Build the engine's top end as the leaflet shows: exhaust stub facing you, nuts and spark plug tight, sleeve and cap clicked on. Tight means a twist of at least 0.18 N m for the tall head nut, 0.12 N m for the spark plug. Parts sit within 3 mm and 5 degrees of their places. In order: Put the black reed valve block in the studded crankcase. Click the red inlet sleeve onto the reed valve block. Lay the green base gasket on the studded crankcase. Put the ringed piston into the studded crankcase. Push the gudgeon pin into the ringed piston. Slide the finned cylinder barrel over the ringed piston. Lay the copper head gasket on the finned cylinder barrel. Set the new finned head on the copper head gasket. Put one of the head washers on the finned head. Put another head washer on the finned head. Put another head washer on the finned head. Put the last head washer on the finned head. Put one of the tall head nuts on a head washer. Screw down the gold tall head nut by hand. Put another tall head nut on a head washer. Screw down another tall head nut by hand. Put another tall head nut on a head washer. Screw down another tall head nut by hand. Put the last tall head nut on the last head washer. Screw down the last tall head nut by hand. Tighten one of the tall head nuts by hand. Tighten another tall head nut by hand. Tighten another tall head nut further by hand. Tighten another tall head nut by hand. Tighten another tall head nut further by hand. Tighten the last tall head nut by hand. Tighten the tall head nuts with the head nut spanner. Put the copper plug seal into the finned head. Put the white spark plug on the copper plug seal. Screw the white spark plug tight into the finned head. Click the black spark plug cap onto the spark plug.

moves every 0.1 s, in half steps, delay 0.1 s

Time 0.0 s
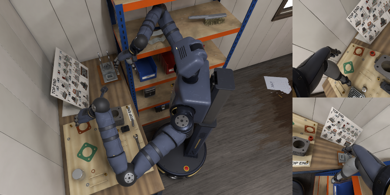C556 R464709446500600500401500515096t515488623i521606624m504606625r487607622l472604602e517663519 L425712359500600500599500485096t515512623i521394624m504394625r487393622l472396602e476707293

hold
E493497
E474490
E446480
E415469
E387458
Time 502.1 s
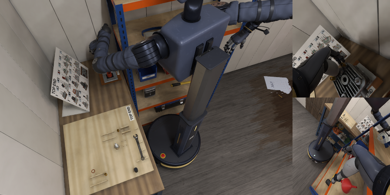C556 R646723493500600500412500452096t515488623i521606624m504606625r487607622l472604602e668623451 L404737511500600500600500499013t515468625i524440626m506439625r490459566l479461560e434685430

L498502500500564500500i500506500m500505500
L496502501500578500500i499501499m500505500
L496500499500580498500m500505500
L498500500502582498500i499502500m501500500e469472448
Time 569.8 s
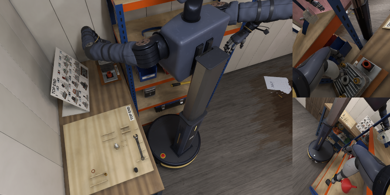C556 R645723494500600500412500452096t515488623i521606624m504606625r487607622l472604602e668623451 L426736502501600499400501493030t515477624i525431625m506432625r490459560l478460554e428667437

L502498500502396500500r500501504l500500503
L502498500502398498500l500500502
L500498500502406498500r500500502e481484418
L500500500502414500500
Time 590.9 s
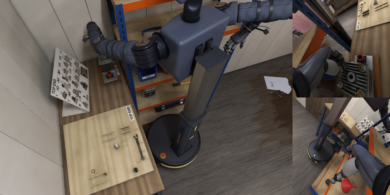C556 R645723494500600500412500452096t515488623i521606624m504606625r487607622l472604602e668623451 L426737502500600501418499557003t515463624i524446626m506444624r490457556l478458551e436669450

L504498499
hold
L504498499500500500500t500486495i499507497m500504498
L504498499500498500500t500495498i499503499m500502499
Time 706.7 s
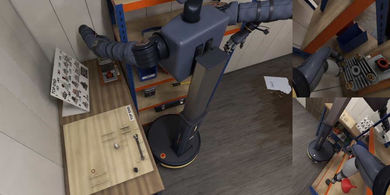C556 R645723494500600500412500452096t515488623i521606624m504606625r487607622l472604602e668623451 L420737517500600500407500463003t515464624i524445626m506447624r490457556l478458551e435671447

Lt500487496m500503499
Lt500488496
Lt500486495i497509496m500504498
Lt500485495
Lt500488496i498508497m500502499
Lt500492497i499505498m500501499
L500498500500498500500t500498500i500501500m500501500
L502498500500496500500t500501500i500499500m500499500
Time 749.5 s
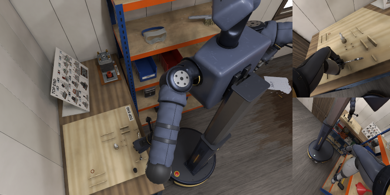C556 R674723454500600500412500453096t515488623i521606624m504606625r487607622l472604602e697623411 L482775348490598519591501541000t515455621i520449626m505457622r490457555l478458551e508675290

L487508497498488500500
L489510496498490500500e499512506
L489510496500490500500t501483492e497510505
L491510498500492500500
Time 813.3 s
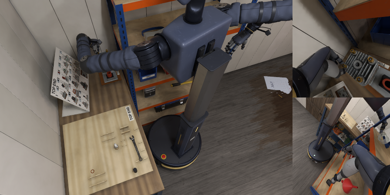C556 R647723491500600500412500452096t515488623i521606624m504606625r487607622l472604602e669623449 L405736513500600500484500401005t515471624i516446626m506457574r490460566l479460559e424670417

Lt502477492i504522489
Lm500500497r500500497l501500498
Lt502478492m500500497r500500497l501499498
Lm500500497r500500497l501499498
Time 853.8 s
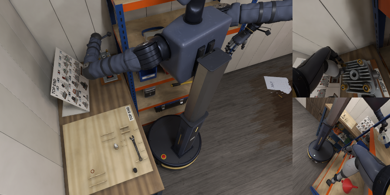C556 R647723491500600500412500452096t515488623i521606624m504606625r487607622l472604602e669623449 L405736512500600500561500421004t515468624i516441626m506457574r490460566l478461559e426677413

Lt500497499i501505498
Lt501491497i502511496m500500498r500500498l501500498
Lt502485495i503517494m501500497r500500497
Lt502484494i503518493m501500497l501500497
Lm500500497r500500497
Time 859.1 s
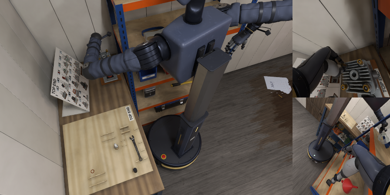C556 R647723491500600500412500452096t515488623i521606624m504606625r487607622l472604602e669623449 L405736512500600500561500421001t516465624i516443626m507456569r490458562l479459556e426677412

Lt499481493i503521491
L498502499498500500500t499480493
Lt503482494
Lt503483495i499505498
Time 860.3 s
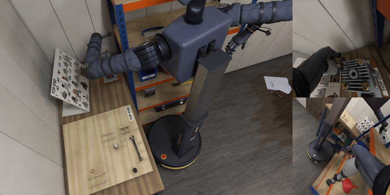C556 R647723491500600500412500452096t515488623i521606624m504606625r487607622l472604602e669623449 L405736512500600499561500421000t505464624i527446625m507456569r490458562l479459556e426677413

L500500500t509506500i491494501
Lt499500500i501500500
Lt501499500i499499500m500500502r500501501
Lt504500500i495498500m500501505r500502504l500500502
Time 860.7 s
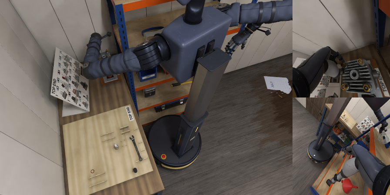C556 R647723491500600500412500452096t515488623i521606624m504606625r487607622l472604602e669623449 L405736512500600499561500421006t509469624i523440625m507456569r490458562l479459556e426677413

hold
hold
Li498499500r500500501l500501501
hold
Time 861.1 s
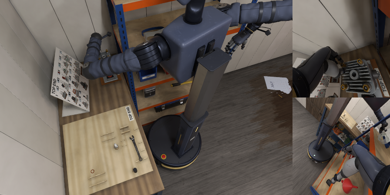C556 R647723491500600500412500452096t515488623i521606624m504606625r487607622l472604602e669623449 L405736512500600499561500421007t515469624i516438626m507457574r490460566l478459558e426677413

hold
Lt500506501i499494500l501501501
hold
Lt500505500
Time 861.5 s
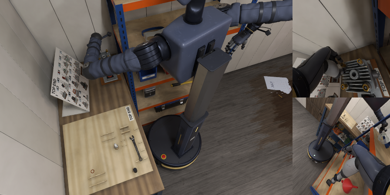C556 R647723491500600500412500452096t515488623i521606624m504606625r487607622l472604602e669623448 L405736512500600499561500421012t515472625i515434626m507456574r490460566l479461559e426677413

hold
hold
hold
L502490501
L509470502500504500500
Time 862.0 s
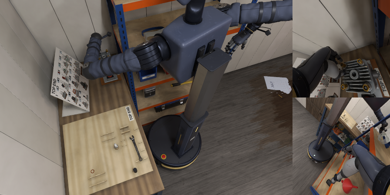C556 R647723491500600500412500452096t515488623i521606624m504606625r487607622l472604602e669623448 L405736512500600499561500421016t515475624i515431626m507456574r490460566l479461560e426677413

L522460507500510500500
L549474515500520500500
L567494522501528498500
L564510520501526498500
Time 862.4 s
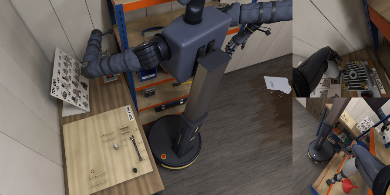C556 R647723491500600500412500452096t515488623i521606624m504606625r487607622l472604602e669623449 L410730514499600500555500416016t515475624i515431626m507456574r490460566l479461560e425675413

L544522514500520500500
L522530507
L505528503
L498516500
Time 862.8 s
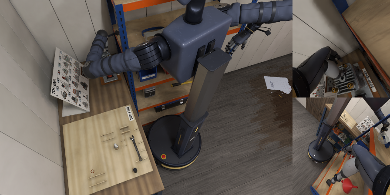C556 R647723491500600500412500452096t515488623i521606624m504606625r487607622l472604602e669623448 L420734517500600500542500409016t515475624i515431626m507456574r490460566l479461560e427678415

hold
L500500498
hold
hold
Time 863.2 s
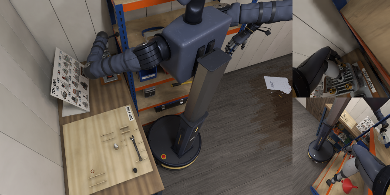C556 R647723491500600500412500452096t515488623i521606624m504606625r487607622l472604602e669623449 L420736517500600500542500409017t515475624i515431626m507456574r490460566l479461560e427679415

L500500500
L498500500
hold
hold
L500500500
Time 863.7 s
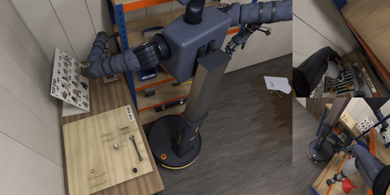C556 R647723491500600500412500452096t515488623i521606624m504606625r487607622l472604602e669623448 L420736517500600500542500409017t515475624i515431626m507456574r490460566l479461560e427679415

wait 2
Lt500495500i500506500
hold
Lt500495500i501507500
Lt500496500i501507500
Lt500496500i501507500
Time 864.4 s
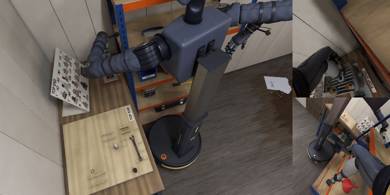C556 R647723491500600500412500452096t515488623i521606624m504606625r487607622l472604602e669623448 L420736517500600500542500409009t515471624i515437626m507457574r490460566l479461560e427679415

Lt500496500i501507500
Lt500496500i500502499
Lt500497499i501506498
Lt501490496i502513495m500500498r500500498l500500498
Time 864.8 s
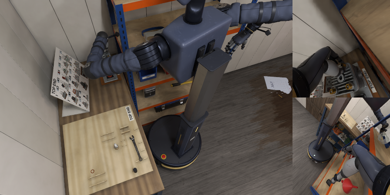C556 R647723491500600500412500452096t515488623i521606624m504606625r487607622l472604602e669623448 L420736517500600500542500409003t515467625i516442627m507457574r490460566l479461560e427679415

Lt502483494i504520492m500500497r500500497
Lt502481493i504522491m500500497r500500497l501500497
Lm500500497r500500497
Lm500500497r500500497l501499498
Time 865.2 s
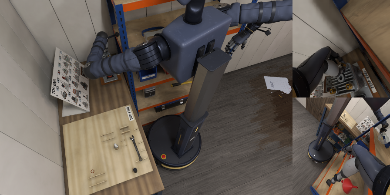C556 R647723491500600500412500452096t515488623i521606624m504606625r487607622l472604602e669623449 L420736517500600500542500409000t514464623i519447625m507456571r490460563l479461557e427679415

Lt505484494m500500497r500500497l500500498
Li503516493m500500497r500500497l500500498
Lt503484494i503518492m500500497r500499497l500500498
hold
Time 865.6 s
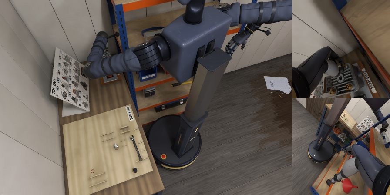C556 R647723491500600500412500452096t515488623i521606624m504606625r487607622l472604602e669623448 L420736518500600500542500409000t514463623i517447625m507456568r490460560l479461555e427679415

Lm500500497r500499498l500499498
hold
hold
L500500498500514500500i500518492m500499499r500499499l500499499
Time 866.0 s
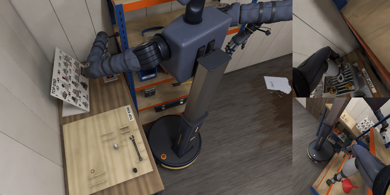C556 R647723491500600500412500452096t515488623i521606624m504606625r487607622l472604602e669623448 L420736517500600500542500409000t512462623i520448625m507456564r490459557l479460552e427679415

L500500498500528500500
L498500499500532500500
L498500499500532500500
L495500497500532500500
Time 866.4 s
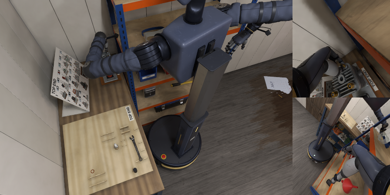C556 R647723491500600500412500452096t515488623i521606624m504606625r487607622l472604602e669623448 L421736518500600500527500404000t510463623i517447625m507455563r490458556l479459551e427677414

L498500499500530500500
L498500499500520500500
hold
hold
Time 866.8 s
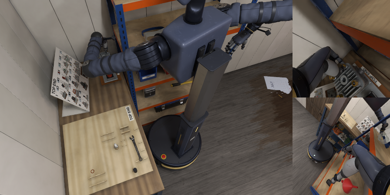C556 R647723491500600500412500452096t515488623i521606624m504606625r487607622l472604602e669623448 L420736518500600500507500400000t512464623i517446626m507455563r490458556l479459551e426676415

Lt504483494i503519491r499499499
Lt503487496i502515494r500499500
Lt501495499i500505498
Lt500501500i500499500r500501500
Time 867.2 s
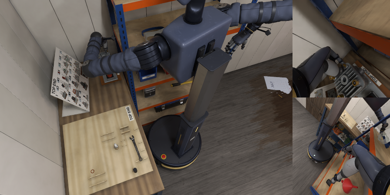C556 R647723491500600500412500452096t515488623i521606624m504606625r487607622l472604602e669623449 L420736518500600500506500400000t512463623i517447625m507455563r490457556l479459551e426676415

Lt500501500i500499500r500501500
Lt501502499i500498499
Lt501503499i500498499
Lt502512500i499487499m500500502r500500503l500500503
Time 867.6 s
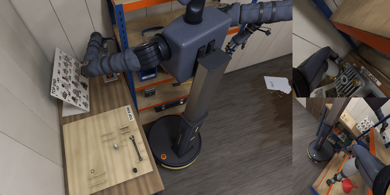C556 R647723491500600500412500452096t515488623i521606624m504606625r487607622l472604602e669623449 L420736517500600500506500400002t512466623i516443626m507455563r490458556l479459551e426676415

Lt502512501i499485499m500501507r500501504l500501503
Lt502507501i499489499m500501505r500502507l500502506
Lt501500501i500498500m499500506
Lm499500505r500501504l500501504
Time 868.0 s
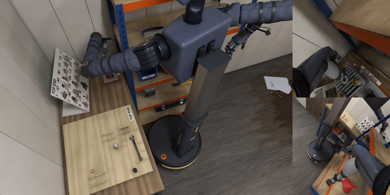C556 R647723491500600500412500452096t515488623i521606624m504606625r487607622l472604602e669623449 L420736517500600500506500400020t514477624i515429625m507456568r490459561l479460555e426676415

Li500502501r500500502
Lm500500502r500500502
Lm500500501
Lm500500501
hold
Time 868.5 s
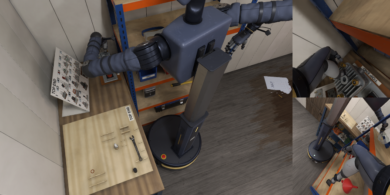C556 R647723491500600500412500452096t515488623i521606624m504606625r487607622l472604602e669623449 L420736517500600500506500400017t515476624i515430626m506457574r490460566l478461559e426676415

hold
L500488500
L500478500
L500472498
L500474498
L500482500
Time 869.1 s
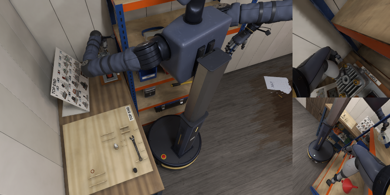C556 R647723491500600500412500452096t515488623i521606624m504606625r487607622l472604602e669623448 L420732517500600500506500400017t515476624i515430626m506457574r490460566l478461559e425674414

hold
hold
hold
Lt500501500i500499500m500500501
Lt500509502i501490502m500499512
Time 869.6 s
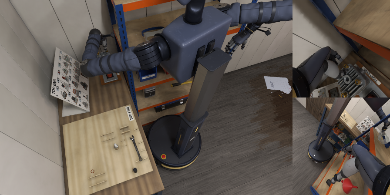C556 R647723491500600500412500452096t515488623i521606624m504606625r487607622l472604602e669623448 L420730517500600500506500400017t515476624i515430626m506457574r490460566l478461559e425674414

Lt500521501i503477501m499490532
Lt500530499i506474499m498462546
Lt500527497i506476497m501441536
Li505486497m502450516
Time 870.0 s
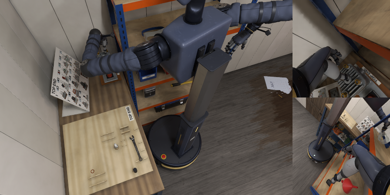C556 R647723491500600500412500452096t515488623i521606624m504606625r487607622l472604602e669623449 L420730517500600500506500400067t515501625i520404626m505433618r490460566l478461559e425674414

Lm502473502
hold
hold
Lt500492501i501506500m500509500
Lt500489502i501509500m500511500
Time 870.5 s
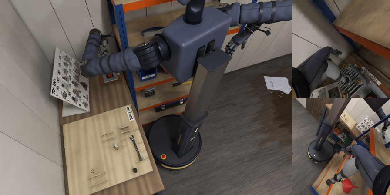C556 R647723491500600500412500452096t515488623i521606624m504606625r487607622l472604602e669623449 L420730517500600500506500400096t515512623i523398626m507394626r490460566l478461559e425674414

Lt500485501i500509500m500511500
Lt500488500i500509499m500511500
Lt500491500i500510500m500512500
Lt500490500i500510500m500512500
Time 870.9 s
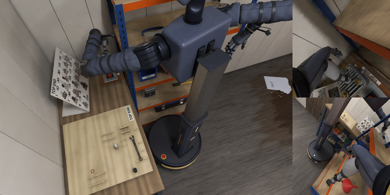C556 R647723491500600500412500452096t515488623i521606624m504606625r487607622l472604602e669623448 L420730517500600500506500400072t515496625i524410626m507408626r490460566l478461559e425674414

Lt500489500i500512500m500512500
Lt500491500i500511500m500512500
Lt500491500i500511500m500511500
Lt500491500i500506500m500506500
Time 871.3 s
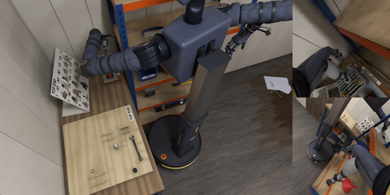C556 R647723491500600500412500452096t515488623i521606624m504606625r487607622l472604602e669623448 L420730517500600500506500400048t515485625i524423626m506422626r490460566l478461559e425674414

Lt500498499i500503499m500502499
Lt501492498i499506499m500505498r500500498l501500499
Lt500497500i500502500m500502500r499500500l501500500
Lt501491498i500504499m500504499r500500499l500500499
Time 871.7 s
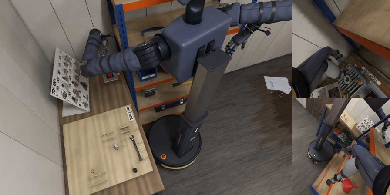C556 R647723491500600500412500452096t515488623i521606624m504606625r487607622l472604602e669623449 L420730517500600500506500400030t515477624i523432625m506431625r490460565l479461559e425674414

L498500500500494500500t500501501i500497501m500498501r500500501l500500501
L498500500500482500500e498496499
L500500500500474500500i500497501
L501500498500468500500
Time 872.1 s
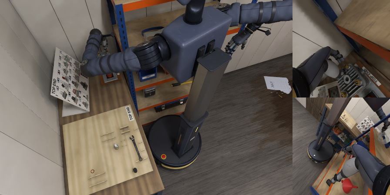C556 R647723491500600500412500452096t515488623i521606624m504606625r487607622l472604602e669623448 L420730517500600500510500400025t515472624i523433625m506433625r490460565l479461559e425673414

L501502498500466500500
L500502500500466500500
L500502500500466500500
L500502500500466500500
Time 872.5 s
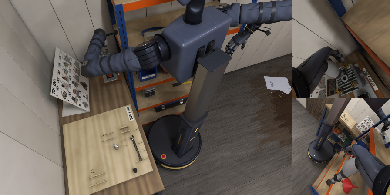C556 R647723491500600500412500452096t515488623i521606624m504606625r487607622l472604602e669623448 L420730517500600500536500407028t515475625i523431626m506431625r490460566l479461560e425675414

L500502500498466500500
L500502500498466500500
L500506500500470502500
L500514500500476502500
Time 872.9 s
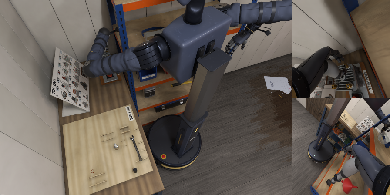C556 R647723491500600500412500452096t515488623i521606624m504606625r487607622l472604602e669623448 L420731517501600500559500419029t515475625i523431626m506431625r490460566l479461560e427678416

L500522500500482500500
L498528500
L500522500
L500512498
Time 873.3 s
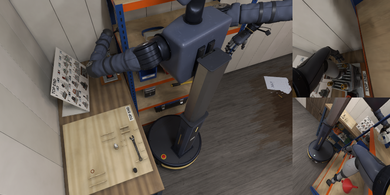C556 R647723491500600500412500452096t515488623i521606624m504606625r487607622l472604602e669623448 L420735517500600500569500428029t515475625i523431626m506431625r490460566l479461560e429681418

hold
hold
hold
hold
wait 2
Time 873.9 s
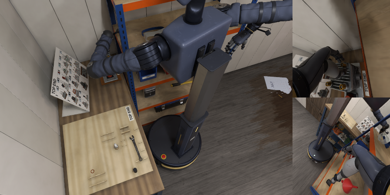C556 R647723491500600500412500452096t515488623i521606624m504606625r487607622l472604602e669623448 L420737517500600500569500428029t515475625i523431626m506431625r490460566l479461560e430681418

Lt500494500i500507500m500505500
hold
Lt500494500i500507500m500505500
Lt500495500i500507500m500505500
Lt500495500i500506500m500505500
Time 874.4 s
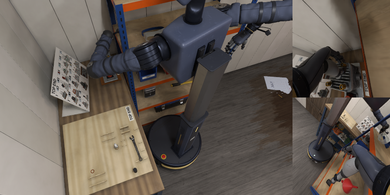C556 R647723491500600500412500452096t515488623i521606624m504606625r487607622l472604602e669623448 L420737517500600500569500428017t515469625i523438626m506436625r490460566l479461560e430681418

Lt500500499m500506500
Lt500496499i500503499m500501500
Lt501489497i499506498m500503498r500499498l500500498
Lt501483495i498508497m499504497r500500497l501500497
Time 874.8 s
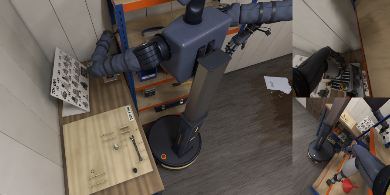C556 R647723491500600500412500452096t515488623i521606624m504606625r487607622l472604602e669623448 L420737517500600500569500428010t515467625i524443626m506442625r490460566l479461559e430681418

Lt501487496i499506498m499503498r500500497
Lt501487495i499507497m500502499r500500497l501499497
Lt502486495i498508497m500502499r500500497
Lt502484495i498509497m500503499r500500497l500500498
Lr500500497l500500498
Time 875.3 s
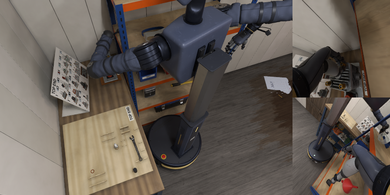C556 R647723491500600500412500452096t515488623i521606624m504606625r487607622l472604602e669623448 L420737517500600500569500428005t515465624i524444625m506445623r490460561l479460555e430682418

L496498501m500502499l500500498
Li498508496r500499498l500499498
hold
hold
Lr499499499l500499499
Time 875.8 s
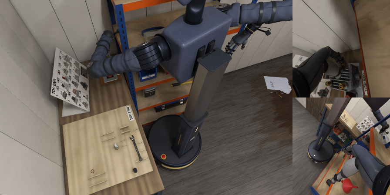C556 R647723491500600500412500452096t515488623i521606624m504606625r487607622l472604602e669623448 L420737517500600500569500428004t515464624i524444625m506445623r490459558l479460552e430682418

L496498501500518500500e490486494
L496498501500548500500
L494498501500570500500r500499499
L494498501500576500500
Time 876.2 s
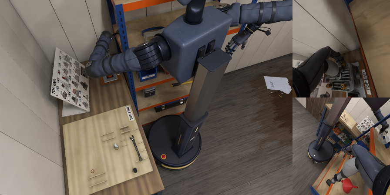C556 R647723491500600500412500452096t515488623i521606624m504606625r487607622l472604602e669623448 L420737517500600500556500417004t515464624i524444625m506445623r490458557l478459551e428679416

L496498501500576500500
L495498503502574500500e489470507
L495498503502562500500
L497498503502534500500
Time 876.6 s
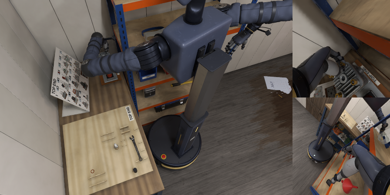C556 R647723491500600500412500452096t515488623i521606624m504606625r487607622l472604602e669623448 L420737517500600499504499400004t515463624i524444625m506445623r490458556l478459551e425673415

hold
L497498503
Li497510496r500499499
L497498503500510502500
